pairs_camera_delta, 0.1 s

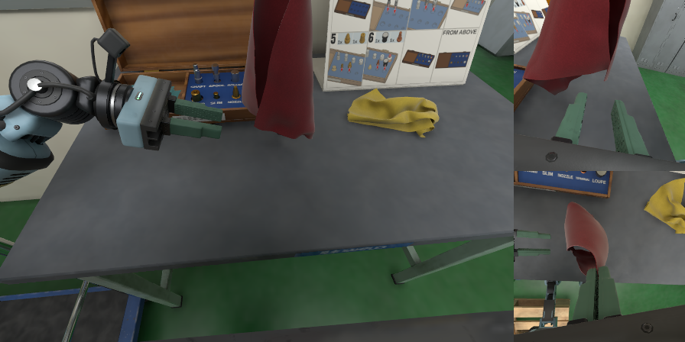R 39 -241 186, 12 54 83, 90 -41 14, 2. L -69 -78 347, 96 12 26, 6 80 -60, 31. Base. Head -4 53. Camera 354, 0 -60 -80

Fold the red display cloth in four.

R: rotation rx=+0.0 ry=+0.2 rz=+0.3 grip=-2 | L: position x=+5 y=+2 z=+1 rotation rx=+0.0 ry=+0.6 rz=-0.5 | base forward=+0 left=+0 turn_left=+0.0
